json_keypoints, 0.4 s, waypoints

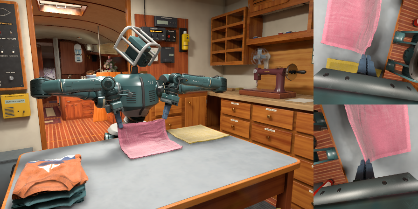R 296 -178 902, 1 21 -98, 100 2 1, 3. L 288 67 916, -1 -32 -95, -100 -4 2, 2. Base. Camera 1293 -437 1165, -90 41 -16, 42 91 -2
{"right": {"points": [294.5, -202.8, 1019.6, 284.3, -178.3, 902.0, 307.1, -178.0, 902.3]}, "left": {"points": [288.8, 105.6, 1029.3, 276.9, 66.5, 916.0, 299.0, 67.4, 915.5]}, "base": [0.0, 0.0, 0.000]}

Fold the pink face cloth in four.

{"right": {"points": [294.6, -202.1, 1018.2, 284.9, -178.0, 900.6, 305.0, -177.7, 900.7]}, "left": {"points": [287.8, 106.3, 1028.1, 274.3, 66.8, 915.0, 298.5, 67.8, 914.3]}, "base": [-0.1, -0.2, 0.000]}
